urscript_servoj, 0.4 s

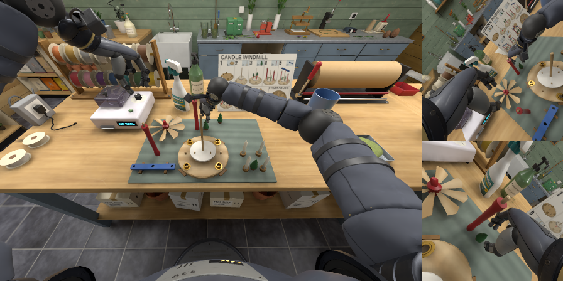R joints 81 17 -81 77 54 -67 46, 661 -5 91, 0 0 -100, 96 29 0, 38, tips 15 21 124, 24 73 126, 7 73 125, -10 40 66, -21 39 60. L joints 95 51 -63 100 87 -85 20, 549 202 310, 0 0 -100, -86 50 0, 38, tips 15 -20 125, 24 -73 125, 6 -73 125, -10 -40 66, -21 -39 60. Torso joints 715. Base. Head -3 49. Camera 128 -4 523, 66 -3 -75, -5 -100 0
servoj([1.4103, 0.3007, -1.4088, 1.3426, 0.9456, -1.1719, 0.8062]) # right
rq_move(155) # right
set_thumb([0.015, 0.021, 0.124]) # right
set_index([0.024, 0.073, 0.126]) # right
set_middle([0.007, 0.073, 0.125]) # right
set_ring([-0.010, 0.040, 0.066]) # right
set_little([-0.021, 0.039, 0.060]) # right
servoj([1.6665, 0.8838, -1.0928, 1.7488, 1.5111, -1.4918, 0.3472]) # left
rq_move(155) # left
set_thumb([0.015, -0.020, 0.125]) # left
set_index([0.024, -0.073, 0.125]) # left
set_middle([0.006, -0.073, 0.125]) # left
set_ring([-0.010, -0.040, 0.066]) # left
set_little([-0.021, -0.039, 0.060]) # left
set_torso([0.715])
set_base([0.000, 0.000, 0.0000])
set_head([-0.0497, 0.8488])

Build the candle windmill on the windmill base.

servoj([1.3579, 0.2893, -1.4267, 1.3158, 0.9019, -1.1246, 0.8049]) # right
rq_move(197) # right
set_thumb([0.015, 0.028, 0.124]) # right
set_index([0.024, 0.063, 0.126]) # right
set_middle([0.007, 0.064, 0.125]) # right
rq_move(154) # left
set_index([0.024, -0.072, 0.125]) # left
set_little([-0.022, -0.039, 0.059]) # left
set_base([0.000, 0.000, -0.0001])
set_head([-0.0522, 0.8485])
